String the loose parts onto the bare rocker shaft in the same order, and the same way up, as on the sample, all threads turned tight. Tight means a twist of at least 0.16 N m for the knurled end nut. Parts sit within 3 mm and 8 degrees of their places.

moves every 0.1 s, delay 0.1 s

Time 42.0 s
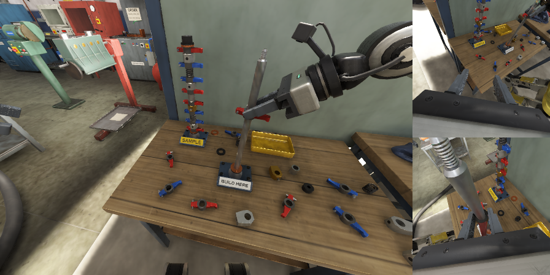C541 R528548322431564534545500589028e624519262 L411539305563564543557500417056e377515210 E500542

R501547500500493500500
R500547500500493500500
R501547500500493499500
R501546500501493499500e497513507
R500546500501493500500e497514508
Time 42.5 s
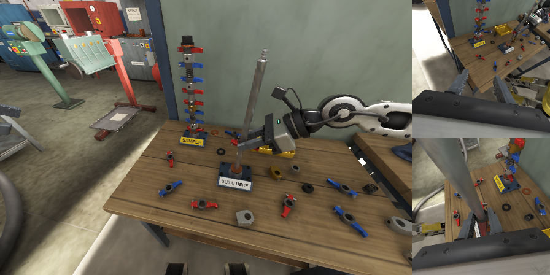C541 R528574322427564524531500595028e624529264 L411539305563564543557500418056e377515210 E500542

R500546500500494500500e495516509
R501543500500495500500
R501532500500497500500
R500521500500498500518
R500510500
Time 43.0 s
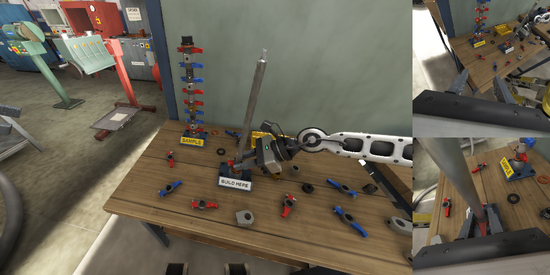C541 R528596322425564517522500597033e622537269 L411539305563564543557500418056e377515210 E500542

R500503500
hold
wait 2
R508493498
R517486496500500500510
R526478494
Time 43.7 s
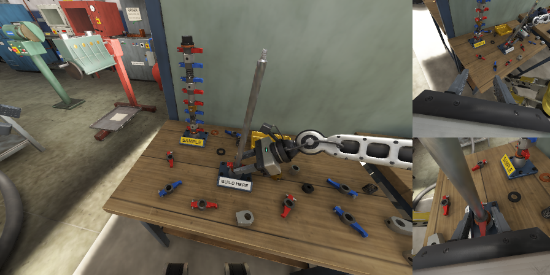C541 R529596321425564517522500598046e622538268 L411539305563564543557500418056e378515210 E500542

R529474488500498500500
R523480475500494500500
R512489462500490500500
R501498455499488500500
R492506452499488500500
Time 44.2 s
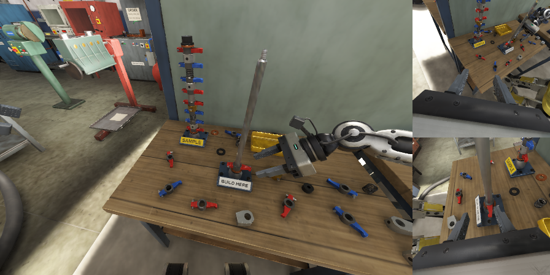C541 R541586310424564511514500599056e629536252 L411539305563564543556500417056e377515210 E500542

R487513453500488500500
R486517457500489500500
R484526469500491500500
R483533481500494500500e494508520
R486528491
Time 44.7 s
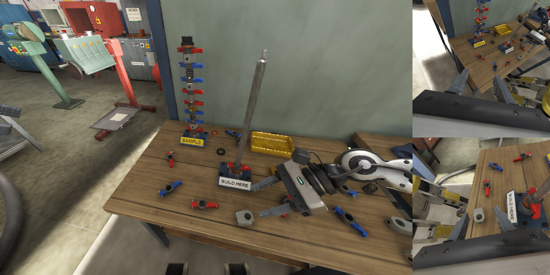C541 R534594288423564495494499600056e630538248 L411539306563564543556500417056e377515211 E500542

R491519497
R496510499
hold
hold
R500508499
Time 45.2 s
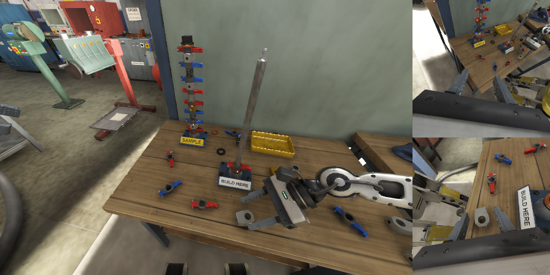C541 R529603285423564494491500600056e628540254 L411539305563564543557500417056e377515210 E500542

R500516498
R500517498
R500514499
R500508500
R501503500
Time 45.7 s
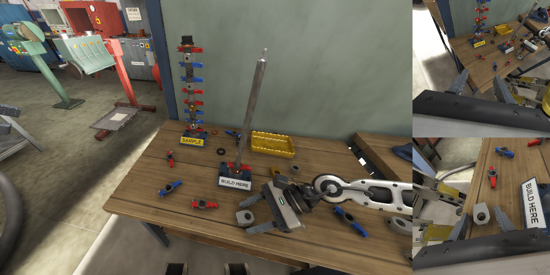C541 R529609284423564494491500600056e627542255 L411539305563564543557500417056e377515210 E500542

hold
R500500500500500500460
R500500500500500500460
R500500500500500500460
R500500500500500500490
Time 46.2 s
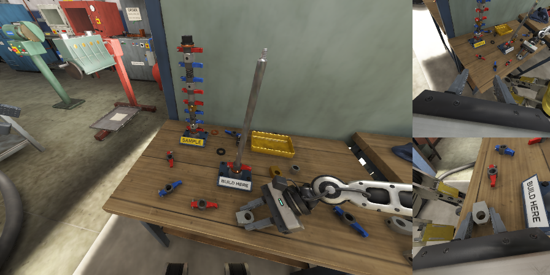C541 R530610284423564494491500600033e627543255 L411539305563564543557500417056e377515210 E500542

R500498501500500500490
R501487501500502500490
R503474503500504500500
R508461507500507499500
R513453512499510500500
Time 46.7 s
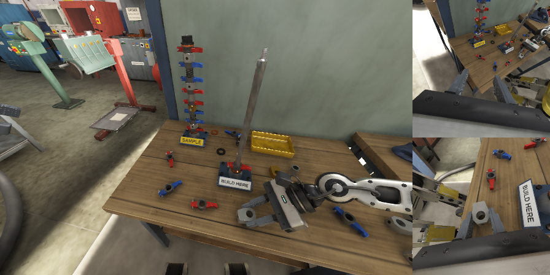C541 R530605285423564496494500600033e629540253 L411539305563564543557500417056e377515210 E500542

R518451517500512500500
R521452520500513500500
R522453523500514500500
R523454524500515500500
R522454525500517500500
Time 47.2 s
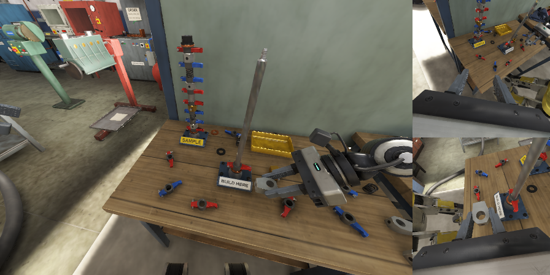C541 R540579295425565513517500598033e632534236 L411539305563564543556500417056e377515210 E500542

R519453524500518501500
R515452522500518501500
R511451520500518500500
R505452517500519500500
R499452513500519501500
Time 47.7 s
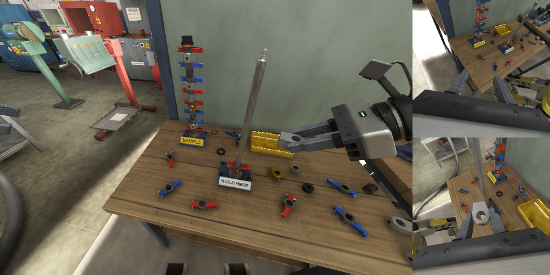C541 R550552307434565537549500587033e632532233 L411539305563564543556500417056e377515210 E500542

R494453509501519501500
R491454506501520501500e494480527
R487456502500520501500
R485457498500519501500
R484461496500519501500
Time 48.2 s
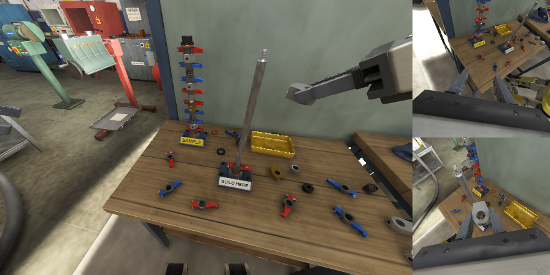C541 R547527311451564559577500564033e630523246 L411539305563564543557500418056e377515210 E500542

R483463495500519501500
R480467497500519500500
R478474503500519500500e467454526
R476486519500518500500
R477496532500515500500
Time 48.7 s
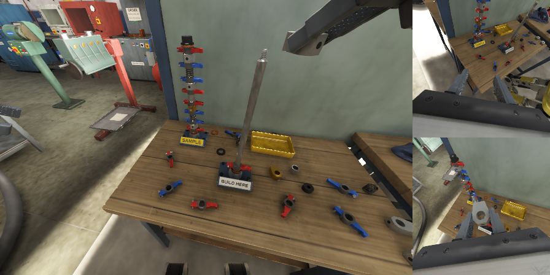C541 R537508310475564573595500532033e617501264 L411539305563564543557500418056e377515210 E500542

R482502532500509501500
R490505523500504501500
R497503512
hold
hold
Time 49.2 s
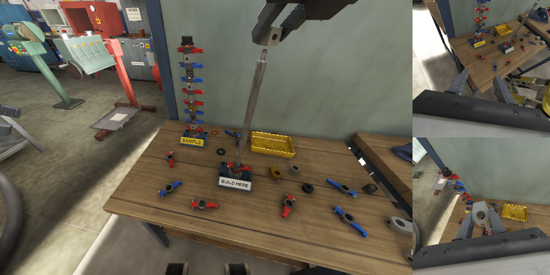C541 R529508323487565575599500517033e605494274 L411539305563564543557500418056e377515210 E500542

hold
R500506500
R499512500
R500515500
R500516500
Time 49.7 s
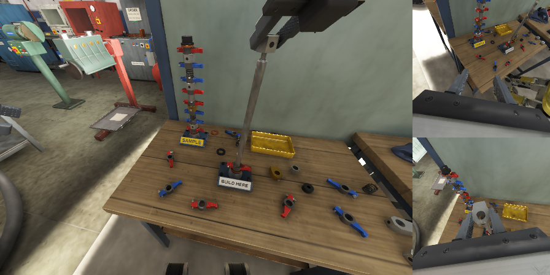C541 R529512324487564575599500517033e605495274 L411539305563564543557500418056e377515210 E500542

R500520499500501500500
R500525500500502500500
R500534500500504500500e500506505
R501541500500505500500e497507507
R501545500500506500500e495509511
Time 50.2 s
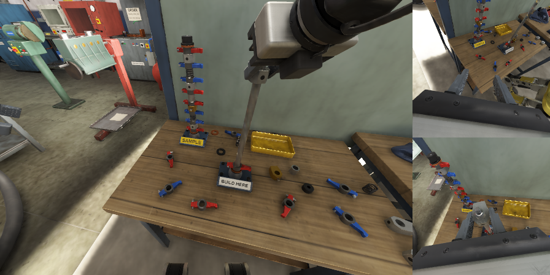C541 R529526324490564576599500513033e606499276 L411539305563564543557500417056e377515210 E500542

R500545500500507500500
R500545499500507500500
R501545499500507500500
R501544500500507500500
R500544500500507499500e482517520
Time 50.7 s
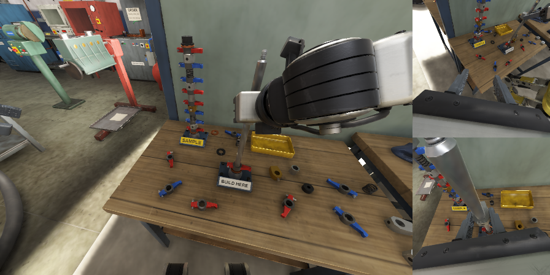C541 R529551324500564577600501500033e602506285 L411539305563564543557500418056e377515210 E500542

R500545500500508499500e481516520
R501545500500508500500e481521519
R501544500500507500500e483524517
R500544500500506500500e482526515
R500543499500506500500e484527514
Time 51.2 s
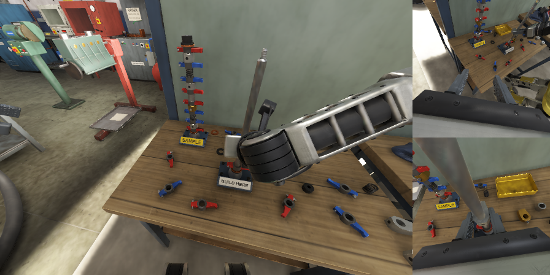C541 R530576324511564576599500486033e592516295 L411538305563564543557500418056e377514210 E500542

R500539499500505500500e488526511
R500530500500503500500e490522506
R500520500499502500517e496514503
R500509500e498506501
R500504499500500500500e498501501
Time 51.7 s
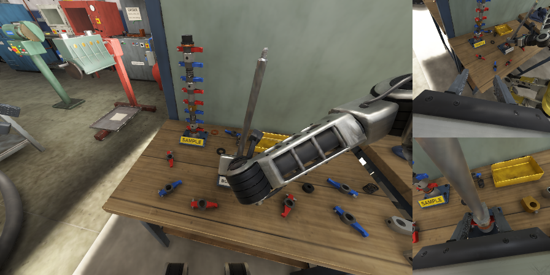C541 R530592324517564575598500479050e585529300 L411538305563564543556500417056e377515210 E500542

R500501500
hold
hold
hold
R499491493496500501500
R498480484493501502500
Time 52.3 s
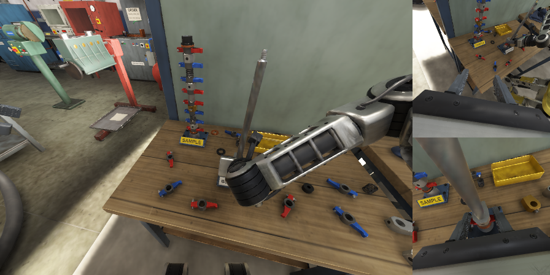C541 R530593323516564575598500479050e585529300 L411539305563564543557500417056e377515210 E500542

R499470477491503502500
R504465475490507502500e504473495
R517468481492512502500e508462489
R531474491495517501500e517462483
R540481499497519501500e526475479
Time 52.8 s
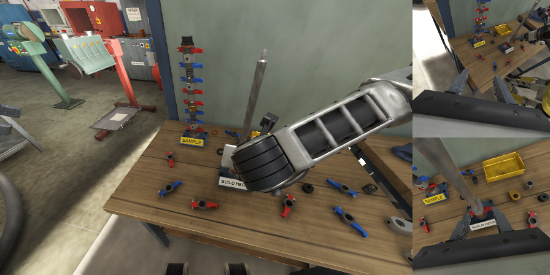C541 R532578313520575563595500469050e588517297 L411539305563564543557500417056e378515210 E500542

R544487504499519501500
R546492507500519500500
R547495509500519499500e528503479
R546498509501519499500e523495478
R546502508502519498500e520495480
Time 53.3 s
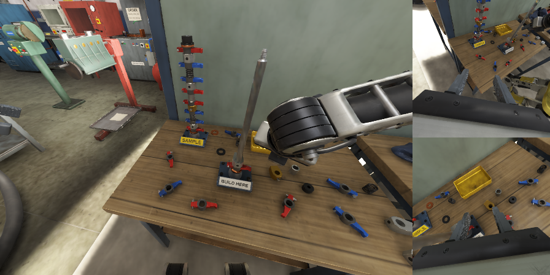C541 R556571315540577550578500438050e604511285 L411539305563564543556500417056e377515210 E500542

R544506507503518497500
R542510506503518496500
R540513502503518495500
R538516499503518494500
R537517495503518494500e507510496
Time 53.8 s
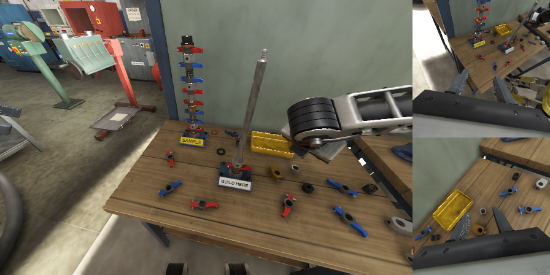C541 R580575318559572536552500415050e613514277 L411539305563564543557500417056e377515210 E500542

R536518492502518495500e507510495
R536518489502518497500e511513490
R537518487501518498500e514517486
R538520486500518498500e514516485
R538525487500518498500e510514488
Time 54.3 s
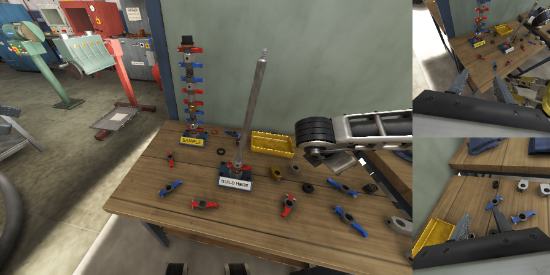C541 R600585313574566515520500402050e619522272 L411539305563564543557500417056e377515210 E500542

R537530489500516499500e508512490
R534533492500513499500
R526528496500509499500
R515520499500505500500
R506510500e501507499
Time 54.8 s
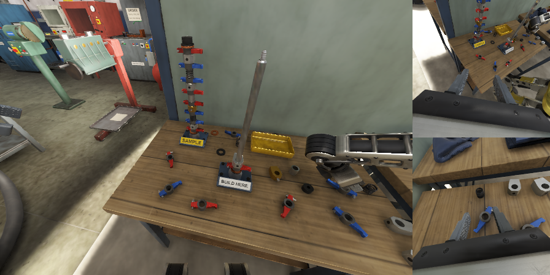C541 R619601307577564494493500400050e622529268 L411539305563564543557500418056e377515210 E500542

R502503500e501505498
hold
hold
hold
hold
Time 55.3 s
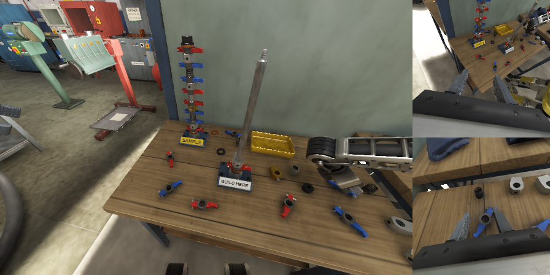C541 R621603307576564493491500400050e623531267 L411539305563564543557500417056e377515210 E500542

R500506498
R500512496500501500500
R500513497
R500511499
R500506499
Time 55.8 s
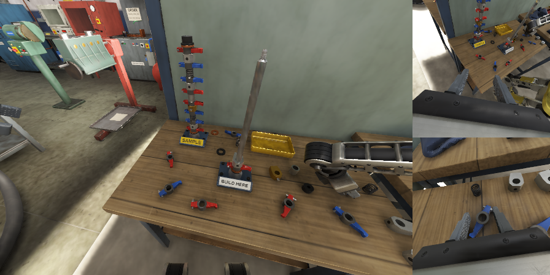C541 R621608306576564492490500400050e622532268 L411539305563564543557500418056e377515210 E500542

hold
R500500500
R500500500500500500460
R500500500500500500460
R500500500500500500460
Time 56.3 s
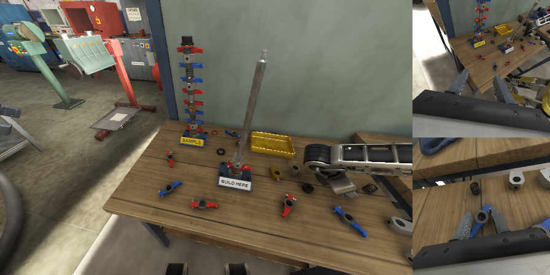C541 R621609306576564492490500400029e622533269 L411539305563564543557500417056e377515210 E500542

R500500500500500500490
R500498500500500500490
R498488502500496500490
R495476504500492500500
R489466508500487500500
R484460513500483500500
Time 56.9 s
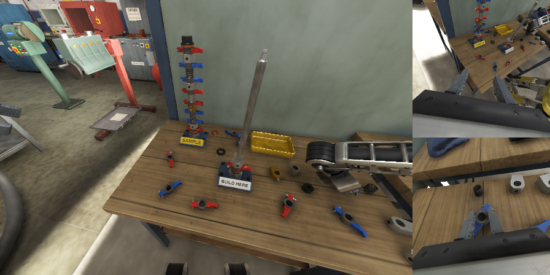C541 R620603307576564497496500400028e623531266 L411539305563564543557500417056e377515210 E500542

R480459516500482500500
R478461517500482500500
R477463517500481500500
R476465517500481500500
R476466516500481500500
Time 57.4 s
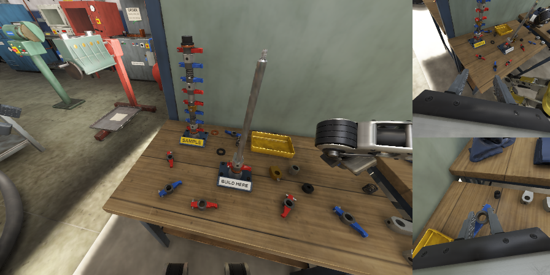C541 R609582315572565523530500405028e625525262 L411539305563564543557500417056e377515210 E500542

R476467515500481500500
R476467514500481500500
R475468514500481500500e498486498
R476469512501482499500e499487497
R476469510501482500500e500490495
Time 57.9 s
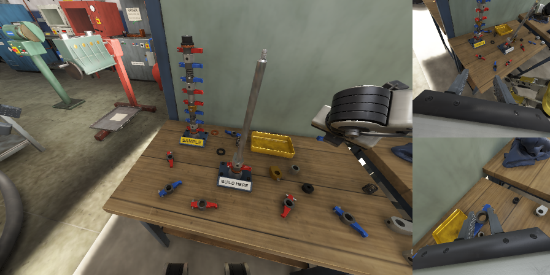C541 R595564324559565547562500422028e624518261 L411539305563564543556500417056e377515210 E500542

R477469508500481500500e501490492
R477469506500481500500
R477470504501481500500
R477470503501481500500
R477470501500481500500
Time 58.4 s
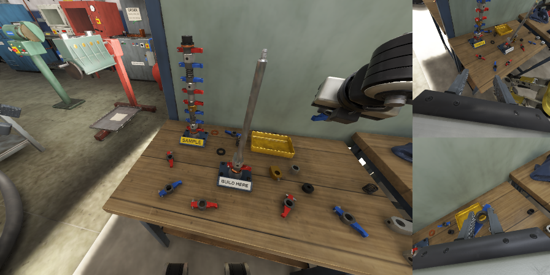C541 R583547328539565566586500449028e624513257 L411539305563564543557500417056e377515210 E500542

R477469499500482500500
R476469497501482500500
R476470496501481500500
R476470495500481500500
R475470494500481500500
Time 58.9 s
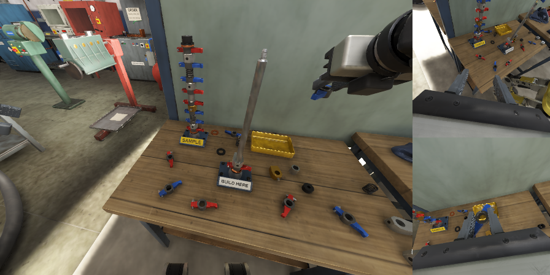C541 R569530327514564576598500482028e625511254 L411539305563564543557500417056e377515210 E500542

R474471493500481500500e498490496
R474471492500481500500
R473472492500481500500
R471474492500482500500
R468476493500482500500
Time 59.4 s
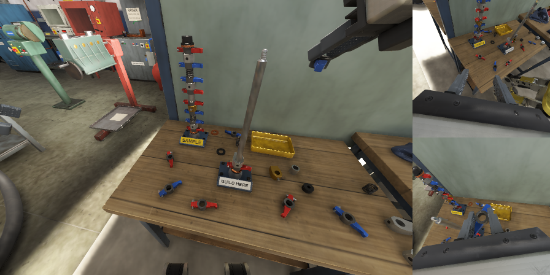C541 R555514323486564575598500519028e623506253 L411539305563564543556500417056e377515210 E500542

R465480495500481500500
R461487498500481501500
R459493501501483501500e486488515
R465499504501487500500
R476503504500492500500
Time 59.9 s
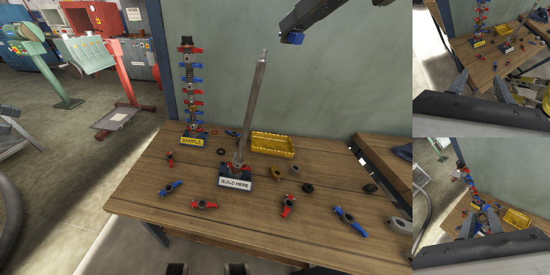C541 R535505321461564566586500551028e617499260 L411539305563564543557500418056e377515210 E500542

R489503503
R497501501
hold
hold
R500506500
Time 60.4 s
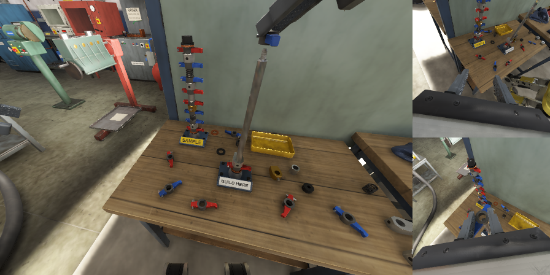C541 R528506323456564563582500557028e615498264 L411539305563564543557500418056e377515210 E500542

R500513500
R500516500
R500516500500499500500
R500519500500496500500
R500523499500492500500
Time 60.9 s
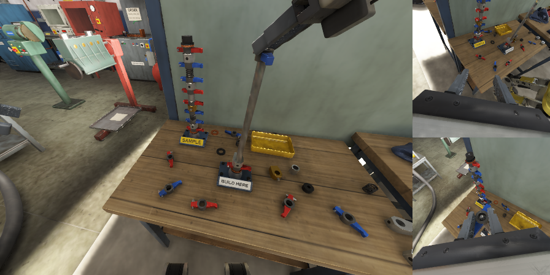C541 R528514323456564562582500558028e616500264 L411539305563564543557500418056e377515210 E500542

R500528499500488500500
R500531499500485500500e511521496
R500531499500484500500e510521496
R500529499500483500500e508519497
R500528499500483500500
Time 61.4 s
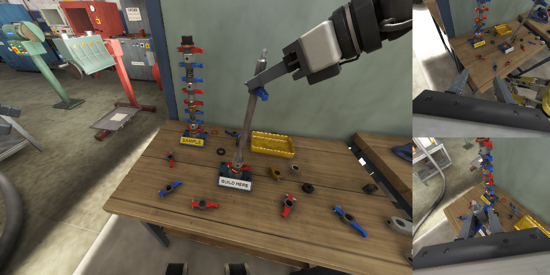C541 R528529322441564549564500577028e621511263 L411539305563564543556500417056e377515210 E500542

R500527499500484500500
R500526499500484500500
R500526499500483500500
R500525499501483500500
R500525499501483500500
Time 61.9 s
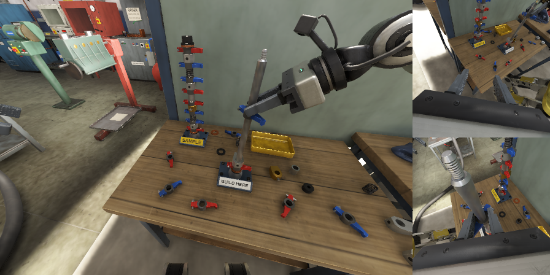C541 R528545322428564528537500593028e624520263 L411539305563564543557500417056e377515210 E500542

R500525499500483499500
R500526499500484499500
R500526499500484500500
R501526499500483500500
R501527499500483499500
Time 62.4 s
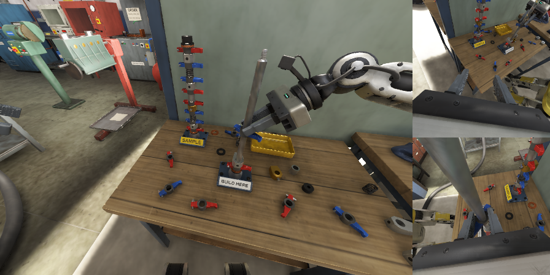C541 R528559321423564504506500600028e622528268 L411539305563564543557500418056e377515210 E500542

R501528499500484499500e491509514
R501529499500484500500e489509515
R501530499501483500500
R501531499501483499500
R501530500500485499500
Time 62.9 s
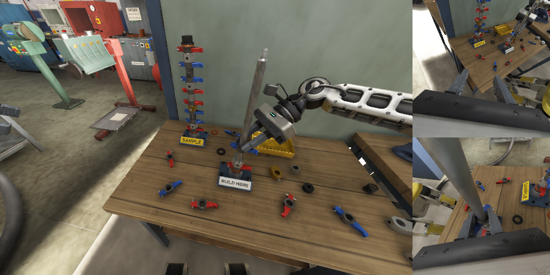C541 R528574321426564480474500597028e617534277 L411539305563564543557500418056e378515210 E500542

R501525500500489500500
R501519500500493500518
R501510500
hold
hold
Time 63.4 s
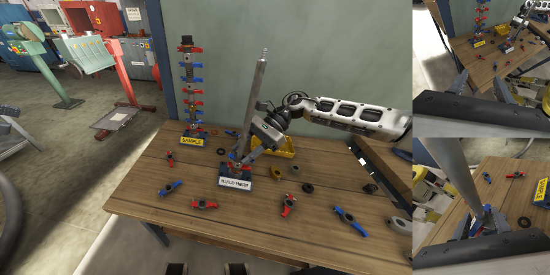C541 R528585321430564469460500592046e611539282 L411539305563564543557500418056e377515210 E500542

hold
hold
R508493504
R517484508500500500503
R527477514500501500500
R531475522500503500500
